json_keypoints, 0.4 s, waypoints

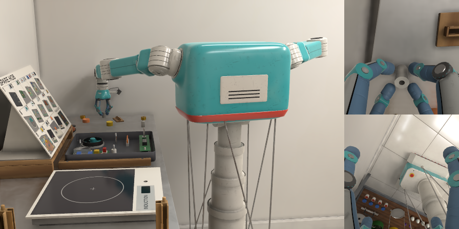R 391 -302 927, -1 1 -100, -93 37 1, 126, tips 0 -73 123, 72 0 123, 0 72 123, -72 0 123. L 584 475 828, -1 0 -100, -63 -78 0, 29, tips 0 21 123, 21 0 123, 0 -21 123, -21 0 123. Base. Camera -1408 603 1296, 94 -24 -24, -25 -97 0
{"right": {"points": [392.3, -302.9, 1047.1, 459.4, -329.0, 926.4, 323.4, -275.5, 927.8], "thumb": [0.0, -72.6, 123.2], "index": [72.4, 0.0, 123.3], "middle": [0.0, 72.4, 123.3], "ring": [-72.4, 0.0, 123.3]}, "left": {"points": [585.4, 474.5, 947.7, 568.9, 455.5, 827.8, 599.8, 493.7, 827.6], "thumb": [0.0, 21.3, 122.9], "index": [21.3, 0.0, 123.0], "middle": [0.0, -21.2, 123.0], "ring": [-20.8, 0.0, 123.2]}, "base": [0.0, 0.0, 0.000]}

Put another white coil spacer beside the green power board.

{"right": {"points": [392.2, -302.9, 1047.1, 459.2, -329.0, 926.5, 323.3, -275.5, 927.8], "index": [72.3, 0.0, 123.3]}, "left": {"points": [585.5, 474.5, 948.0, 570.9, 457.8, 828.2, 598.0, 491.2, 827.9], "thumb": [0.0, 17.3, 122.9], "index": [16.3, 0.0, 123.0], "middle": [0.0, -16.2, 123.0], "ring": [-15.8, 0.0, 123.2]}}
